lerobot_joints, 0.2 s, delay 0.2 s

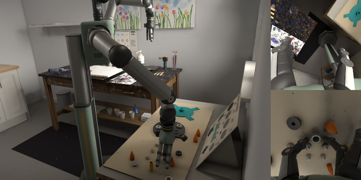R joints 75 69 -121 78 -47 1 -146, 408 -578 831, -2 -4 -100, -37 -93 4, 37, tips 0 -28 145, 23 102 129, 0 27 147, -23 102 129. L joints -8 134 17 114 -73 41 -140, 426 387 1311, 0 0 -100, 0 -100 0, 126, tips 0 76 145, 23 -74 147, 0 -74 147, -23 -74 147. Torso joints 881. Base. Camera 267 -1434 1491, 0 94 -33, 100 -2 -5
{"right_j1.pos": 75.4, "right_j2.pos": 69.3, "right_j3.pos": -121.1, "right_j4.pos": 78.2, "right_j5.pos": -46.7, "right_j6.pos": 0.7, "right_j7.pos": -146.4, "right_grip.pos": 29, "right_thumb_x.pos": 0.0, "right_thumb_y.pos": -28.1, "right_thumb_z.pos": 144.8, "right_index_x.pos": 23.0, "right_index_y.pos": 102.1, "right_index_z.pos": 129.3, "right_middle_x.pos": 0.0, "right_middle_y.pos": 26.7, "right_middle_z.pos": 146.5, "right_ring_x.pos": -23.0, "right_ring_y.pos": 102.4, "right_ring_z.pos": 129.2, "left_j1.pos": -8.1, "left_j2.pos": 133.6, "left_j3.pos": 17.1, "left_j4.pos": 114.0, "left_j5.pos": -73.5, "left_j6.pos": 41.3, "left_j7.pos": -139.7, "left_grip.pos": 100, "left_thumb_x.pos": 0.0, "left_thumb_y.pos": 75.7, "left_thumb_z.pos": 144.9, "left_index_x.pos": 23.0, "left_index_y.pos": -74.1, "left_index_z.pos": 146.5, "left_middle_x.pos": 0.0, "left_middle_y.pos": -74.1, "left_middle_z.pos": 146.5, "left_ring_x.pos": -23.0, "left_ring_y.pos": -74.1, "left_ring_z.pos": 146.5, "t1.pos": 881.3, "forward.pos": 0.0, "left.pos": 0.0, "turn_left.pos": 0.0}

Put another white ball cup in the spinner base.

{"right_j1.pos": 74.9, "right_j2.pos": 69.0, "right_j3.pos": -121.1, "right_j4.pos": 77.7, "right_j5.pos": -46.2, "right_j6.pos": 0.8, "right_j7.pos": -146.3, "right_grip.pos": 18, "right_thumb_x.pos": 0.0, "right_thumb_y.pos": -20.0, "right_thumb_z.pos": 144.8, "right_index_x.pos": 23.0, "right_index_y.pos": 102.2, "right_index_z.pos": 129.2, "right_middle_x.pos": 0.0, "right_middle_y.pos": 18.4, "right_middle_z.pos": 146.5, "right_ring_x.pos": -23.0, "right_ring_y.pos": 102.7, "right_ring_z.pos": 129.2, "left_j1.pos": -8.1, "left_j2.pos": 133.6, "left_j3.pos": 17.1, "left_j4.pos": 114.0, "left_j5.pos": -73.5, "left_j6.pos": 41.3, "left_j7.pos": -139.7, "left_grip.pos": 100, "left_thumb_x.pos": 0.0, "left_thumb_y.pos": 75.7, "left_thumb_z.pos": 144.9, "left_index_x.pos": 23.0, "left_index_y.pos": -74.1, "left_index_z.pos": 146.5, "left_middle_x.pos": 0.0, "left_middle_y.pos": -74.1, "left_middle_z.pos": 146.5, "left_ring_x.pos": -23.0, "left_ring_y.pos": -74.1, "left_ring_z.pos": 146.5, "t1.pos": 881.3, "forward.pos": -0.1, "left.pos": 0.1, "turn_left.pos": 0.0}
